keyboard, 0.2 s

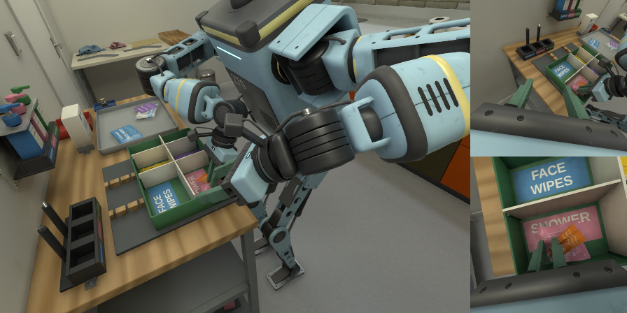R -111 485 553, -35 92 -18, -47 0 88, 14. L -67 306 340, -76 57 32, 38 -2 93, 60. Base. Camera 1352, -5 59 81, 100 9 0

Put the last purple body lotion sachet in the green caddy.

-
